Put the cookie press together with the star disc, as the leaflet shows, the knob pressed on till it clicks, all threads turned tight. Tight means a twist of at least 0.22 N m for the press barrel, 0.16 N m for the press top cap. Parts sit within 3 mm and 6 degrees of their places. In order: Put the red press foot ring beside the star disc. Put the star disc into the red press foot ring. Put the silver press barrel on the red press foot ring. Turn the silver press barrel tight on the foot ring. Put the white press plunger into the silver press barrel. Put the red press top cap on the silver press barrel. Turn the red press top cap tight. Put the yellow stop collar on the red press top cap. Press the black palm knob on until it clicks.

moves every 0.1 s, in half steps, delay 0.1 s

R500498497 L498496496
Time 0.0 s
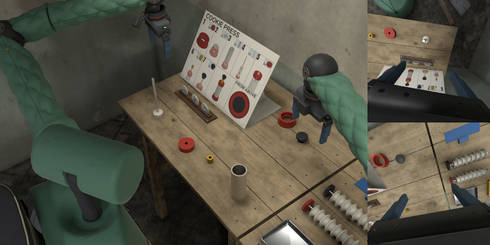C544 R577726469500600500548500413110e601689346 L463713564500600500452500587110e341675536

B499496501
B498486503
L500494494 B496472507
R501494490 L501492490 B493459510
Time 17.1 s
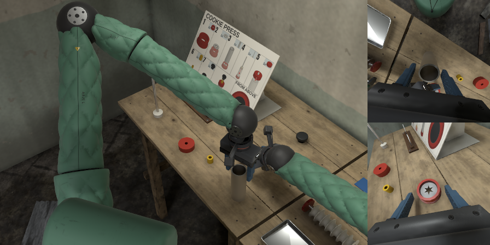C544 R538774492470565570592500538077e612708344 L525753451500600500422500562064e420640490

R493508510
hold
hold
R498496496500500500460 L500496497500500500460
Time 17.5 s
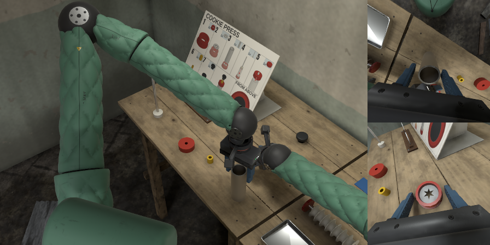C544 R538775493471564571592500538077e612709346 L525753450500600500422500562064e420640490

R497498497500500500460 L499496499500500500460
R499498499500500500460 L499496499500500500460
R499498499500500500490 L500498497500500500460
R500498497500500500490 L500498497500500500490
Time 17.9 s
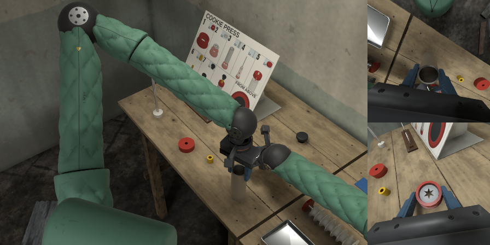C544 R538775493471564571592500538061e612709346 L525753451500600500422500562047e420640490

R498498496500500500490 L500498497501500499490
L500498497501500499490
L500498497500500500500
hold
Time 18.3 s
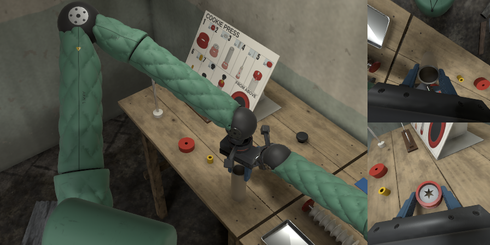C544 R538775493471564571592500538061e612709346 L525753451500600500422500562047e420640490

hold
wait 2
L500486497
L500470497
L500444497
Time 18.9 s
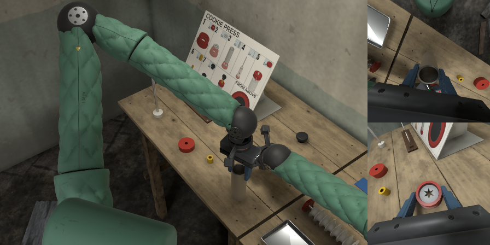C544 R538775493471564571592500538061e612709346 L525750451500600500422500562047e418639489

L499422499
L493414510
L487416526e456508501
L479428554e447526511
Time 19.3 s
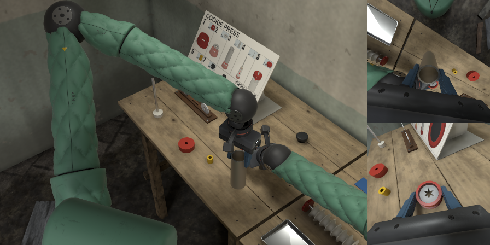C544 R538775493471564571592500538061e612709346 L523732455500600500422501562047e409638487

L474444576
L481462593
L494478599
L518498597
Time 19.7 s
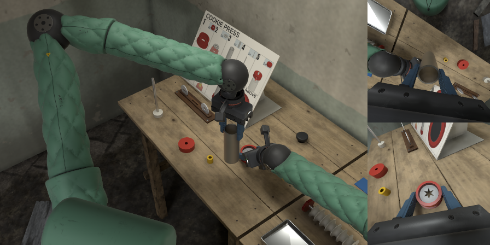C544 R537775493471564571592500538061e612709346 L520725473500600499422501562047e397645490

L540516590
L556534572
L564546555
L555544531
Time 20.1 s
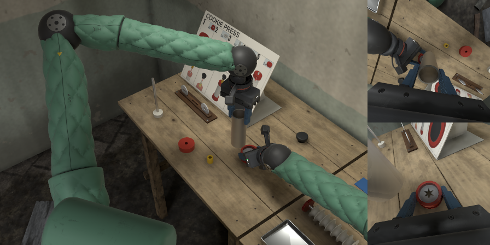C544 R538775493471564571592500538061e612709346 L533733490500600499422500562047e408646493

L540534515
L523522504e542512513
L513512501
L507504498
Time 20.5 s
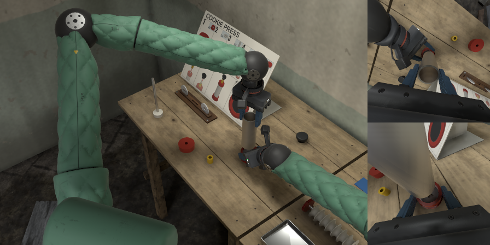C544 R538775493471564571592500538061e612708346 L537738492500600500422500562047e415647495

L506500497
hold
hold
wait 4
L497506497
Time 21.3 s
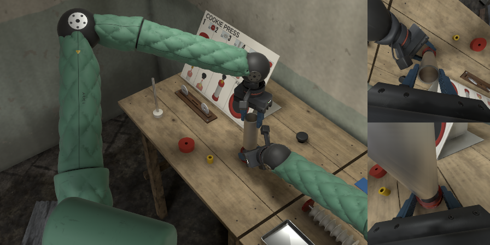C544 R537775493471564571592500538061e612709346 L538739492500600500422500562047e416647495

L497516497
L497522497
L497522497
L500518497
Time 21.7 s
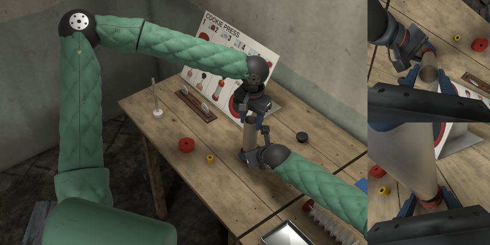C544 R538775493471564571592500538061e612709346 L538743492500600500422500562047e417648496

L500510497
L498506496
L498504496
L499502499
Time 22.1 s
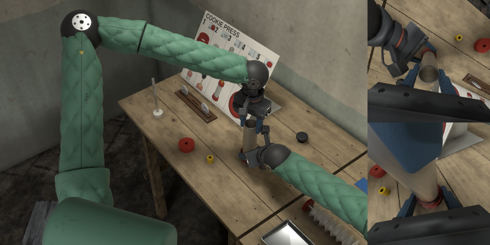C544 R538775493471564571592500538061e612709346 L538746492500600500422500562047e418649496

L499500499
L500502497
L500502497501500499500
hold
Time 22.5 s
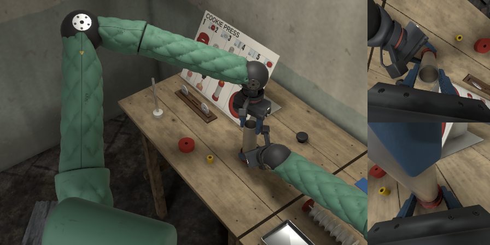C544 R538775493471564571592500538061e612709346 L538746492500600500422500562047e418649496

hold
L499496499
L500492497
hold
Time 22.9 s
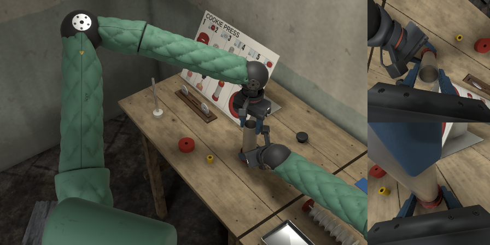C544 R538775493471564571592500538061e612709346 L538746492501600500422501562047e417649496

hold
L500496497
L500500497
L500502497
L500502497
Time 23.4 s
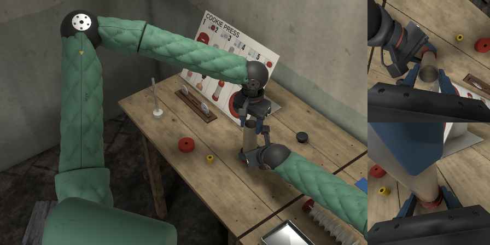C544 R538775493471564571592500538061e612709346 L538746492501600500422501562047e418649496

hold
hold
hold
L497498497
L497502497500504500500
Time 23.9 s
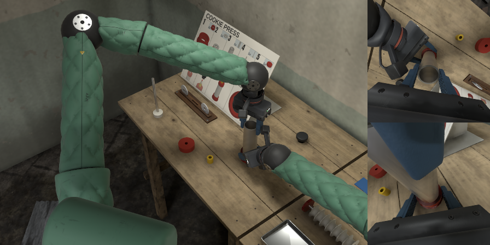C544 R538775493471564571592500538061e612709346 L538747492501600500422501562047e418649496

L500502497500526500500
L499500499500554500500
L499500499500582500500
L499500499500600500500
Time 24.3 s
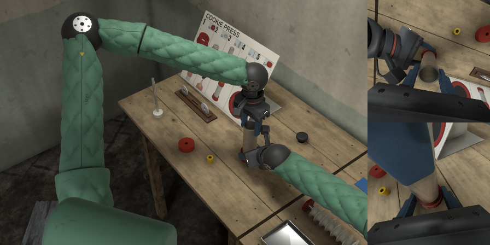C544 R538775493471564571592500538061e612708346 L538747492501600500449501586047e417653498

L500500497500608500500
L500500497500610500500e508544524
L500498497500610500500
L499498499500610500500
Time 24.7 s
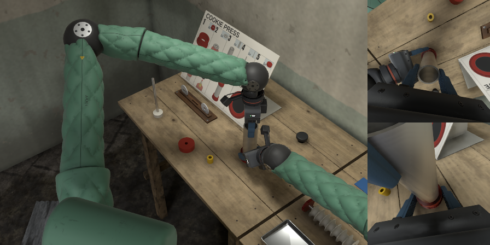C544 R538775493471564571592500538061e612709346 L538747492500600499536501593047e415661502

L500498497500610500500
L500498497500608500500e511532515
L500498497500610500500
L497498497500608500500e509532514
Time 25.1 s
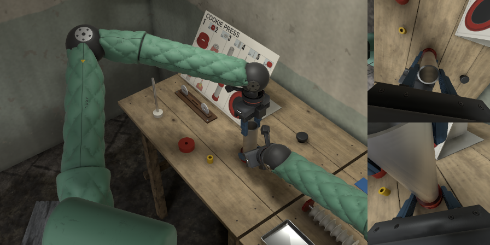C544 R538775493471564571592500538061e612709346 L538747492499600500593501537047e415666505

L498498496500606500500
L500498497501606501500
L500498497501608501500e511526512
L499498499499610501500
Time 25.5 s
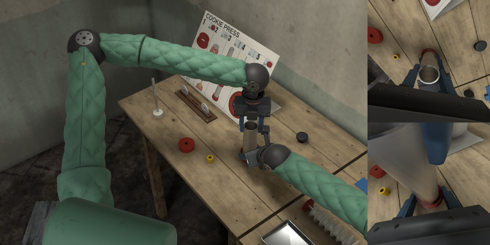C544 R538775493471564571592500538061e612709346 L538748492499600501591501459047e414671507

L497498497499606501500
L498498496501606501500e510522509
L498498496501592501500
R500498497500500500500 L499496499500568503500
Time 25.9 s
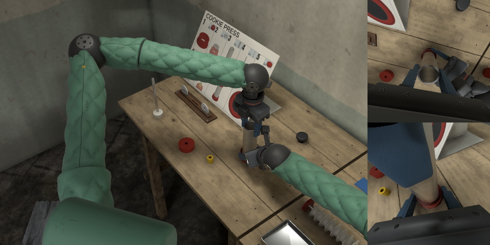C544 R537775493471564571592500538061e612709346 L538748492500600501547501412047e414675508

L499496499501538501500
L499496499501514501500
hold
hold
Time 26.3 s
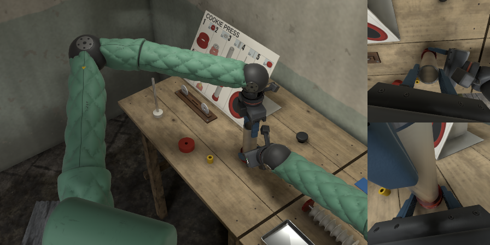C544 R537775493471564571592500538061e612709346 L538748492500600501531501405047e413676509

L498498496501500501512
hold
hold
L499498499
L499496499500496500500
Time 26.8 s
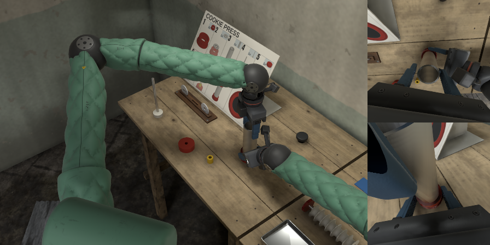C544 R538775493471564571592500538061e612709346 L538748492500600501531501405059e414676509

L500496497500472500500
L500496497500442500500e514496499
L500496497500416500500
L500496497500398500500e514488496
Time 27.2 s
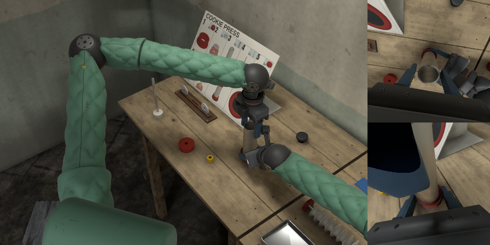C544 R538775493471564571592500538061e612709346 L538748492499600501564501423059e414674508

L500494497500390500500
L498496496500390500500e514486496
L498496496500388500500
L500498497500388500500
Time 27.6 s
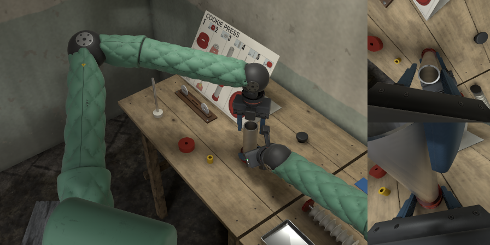C544 R538775493471564571592500538061e612709346 L538748492499600500600501496059e414670506

L500496497500390500500e517482493
L500496497500390500500
L500496497500390500500
L500496497500388500500e515480492
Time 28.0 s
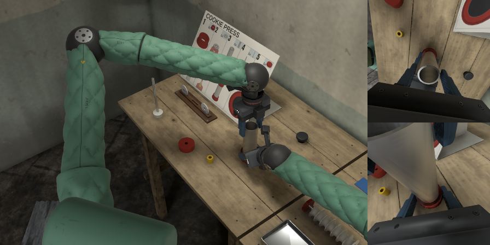C544 R538775493471564571592500538061e612709346 L538748492500600499571501570059e415665504

L498496496500388500500
L497498497500390500500
L500494497500392500500
L500496497500390500500e522474488
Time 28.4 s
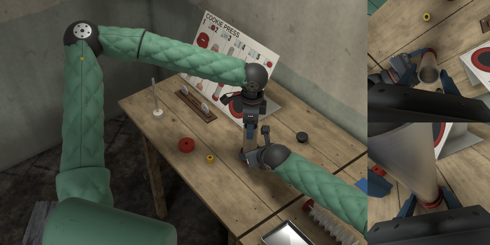C544 R538775493471564571592500538061e612709346 L538748492501600499496501600059e416658501

L500496497501390501500
L499496499501386501500
L500496497500384500500
L500496497500386500500
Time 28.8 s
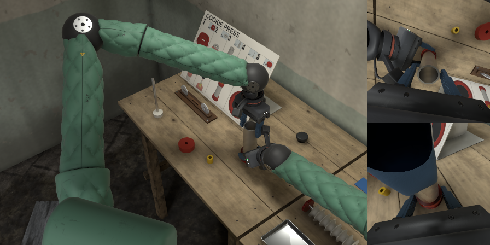C544 R538775493471564571592500538061e612709346 L538748492500600500423500563059e418650496

L499496499500386500500
L499496499501382501500e534458474
L498496496501398501500e530472481
L500496497501426499500e517498499
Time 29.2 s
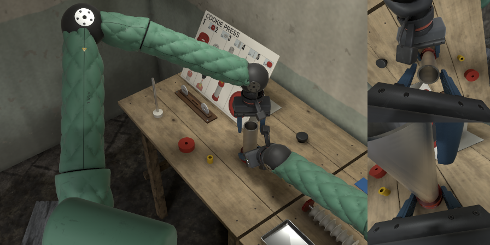C544 R538775493471564571592500538061e612709346 L538748492500600501402500479059e422640490

L499496499500460500460e508520515
L499498499500484500460
L500498497500498500460
L500496494500500500490
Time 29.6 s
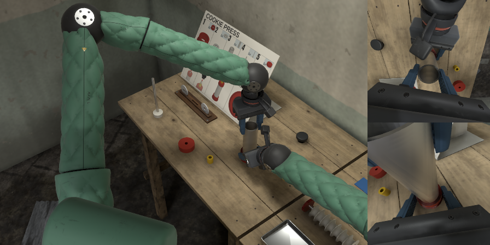C544 R538775493471564571592500538061e612709346 L538748492500600500405500468047e421642491

L498496496500510500490
L498496496500538500490
L500498497500568500500
L500498497500592500500
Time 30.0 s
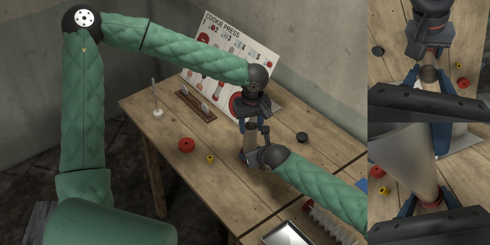C544 R538775493471564571592500538061e612709346 L538748492500600501400500495047e420645493

L500498497500606500500
L498498496500614500500
L498498496499616501500
L498498496499614501500
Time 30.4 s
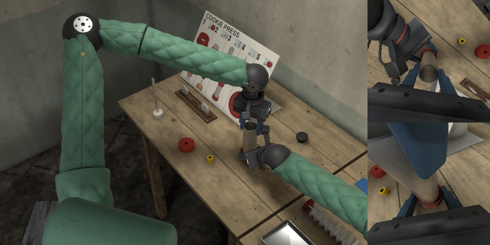C544 R537775493471564571592500538061e612709346 L538748492500600501437500578047e417654499

L498498496499614501500e504548525
L497498497499614501500
L497498497499616501500
L499498499501614501500
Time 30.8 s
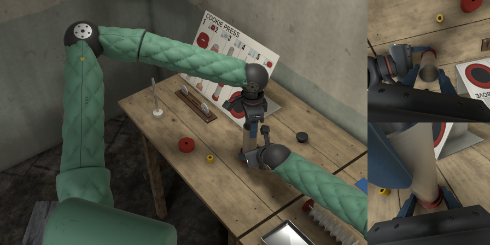C544 R537775493471564571592500538061e612709346 L538748492500600500506500600047e415662503

L498498496501612501500e512532516
L500498497501608501500
L499498499500610500500
L499498499500610500500e509530514
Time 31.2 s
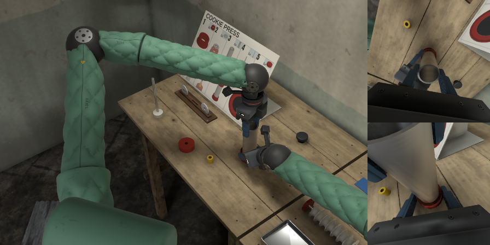C544 R537775493470564571592500538061e612709346 L538748492500600500577500564047e414668505

L499498499501610501500
L499498499501612501500
L500498497501608501500e510522509
L500498497501610501500
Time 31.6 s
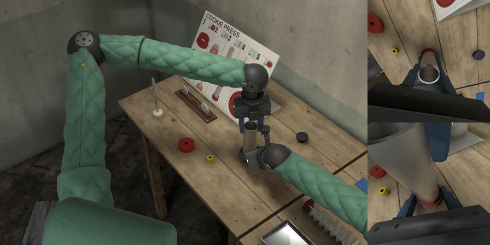C544 R537775493470564571592501538061e612709346 L538748492500600500599500486047e414672507

L499498499500608500500e510524509
L499498499500610500500
L499498499501612501500e510522509
L500498497501596501500
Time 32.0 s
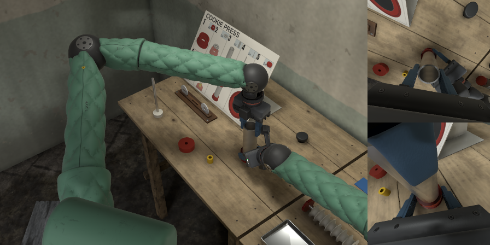C544 R538775493470564571592501538061e612709346 L538748492500600500550500413047e413677509

L500498497501578501500
L500498497501552501500
hold
hold
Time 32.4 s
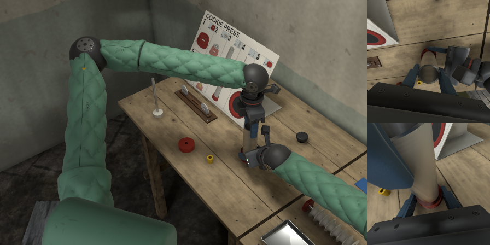C544 R538775493470564571592501538061e612709345 L538748492500600500521500402047e413678509

L499496499501500501512
hold
hold
hold
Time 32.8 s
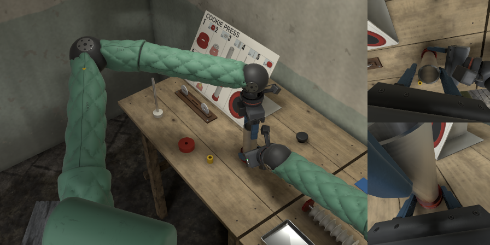C544 R538775493471564571592500538061e612709346 L538748492500600500521500402059e413678509

hold
L498498496500482500500
L498498496500454500500e511504502
L500496497500426500500
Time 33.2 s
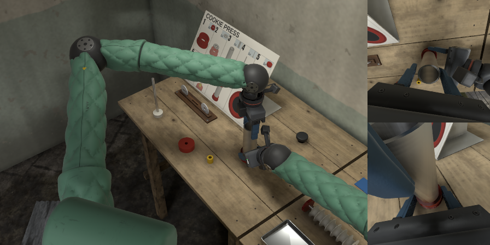C544 R538775493471564571592500538061e612709346 L538748492500600500536501407059e413677509

L500496497500406500500
L500496497500394500500e514488496
L500496497500392500500
L500496497500392500500
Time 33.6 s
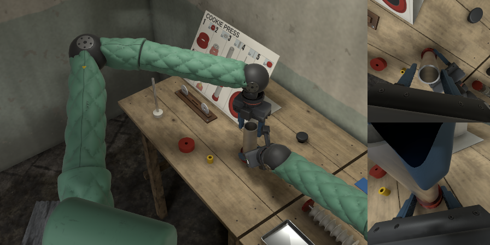C544 R538775493471564571592500538061e612709345 L538748492500600500594500466059e414674508

L500494497500392500500e511486497
L498496496500390500500
L499498499501392501500
L500496497501394501500e515482495
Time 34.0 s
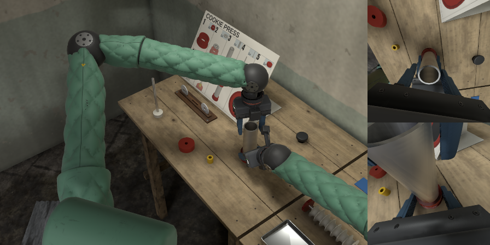C544 R538775493471564571592500538061e612709345 L538748492500600500593500536059e414670506

L500496497500394500500
L500496497500390500500
L500496497500392500500e515480492
L500496497500392500500
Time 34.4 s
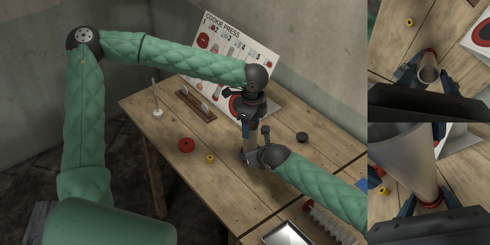C544 R538775493471564571592500538061e612709346 L538748492500600499529501596059e415665504

L500496497500394500500
L498496496500392500500e518476489
L498496496500390500500
L499496499500390500500
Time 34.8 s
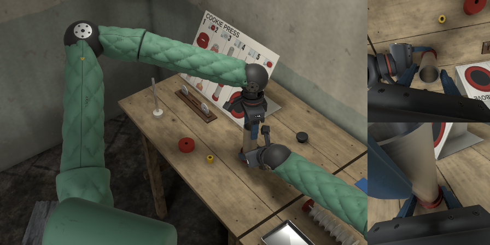C544 R538775493471564571592500538061e612709346 L538748492501600499460501592059e416659501

L499496499501392501500e523470486
L500496497501394501500
L500496497500392500500
L500496497500390500500
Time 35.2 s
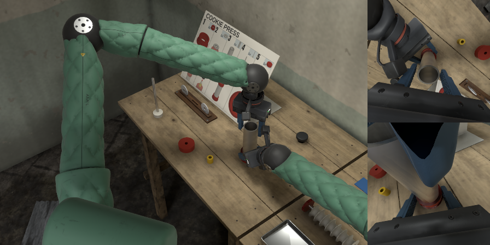C544 R538775493471564571592500538061e612709346 L538748492500600500406500533059e418650497

L499496499500394500500
L500496497500414500500
L500496497501446499460
L499496499503474500460
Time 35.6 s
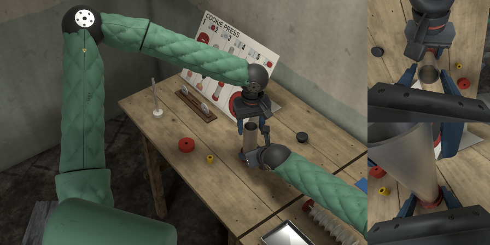C544 R538775493471564571592500538061e612709346 L538748492500600500404500472053e421642492

L497496497501492501460
L498496496500498500490
L500496497500502500490
L500496497499522501490
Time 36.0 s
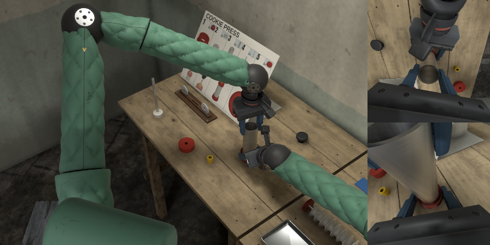C544 R538775493471564571592500538061e612709346 L538748492500600501405501469047e421642491

L500496497499548501500
L498498496500578500500
L497498497500602500500
L497498497499614501500
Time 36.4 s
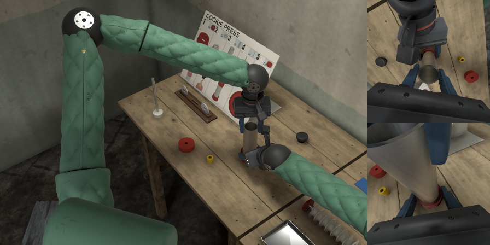C544 R538775493471564571592500538061e612709346 L538748492501600501403500523047e418649496

L500498497499614501500e502554534
L500498497499614501500
L500498497499612501500
L498498496501610501500
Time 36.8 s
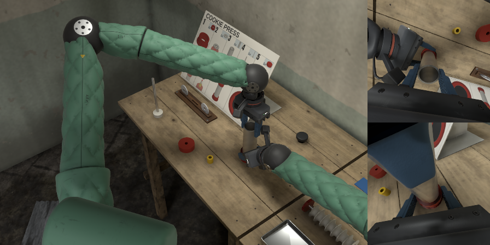C544 R537775493470564571592500538061e612709346 L538748492500600500452500588047e416658501

L498498496501610501500
L499498499499612501500e507540519
L499498499499610501500
L497498497501612501500
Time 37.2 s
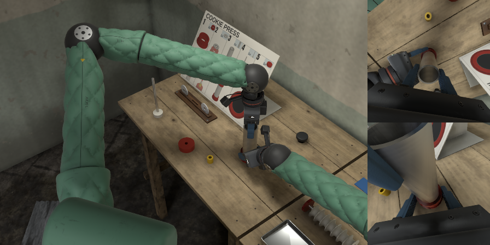C544 R537775493471564571592500538061e612709346 L538749492500600500542500591047e415665504

L498498496501610501500e509528514
L500498497501612501500
L499498499500610500500
L499498499500610500500e511528512
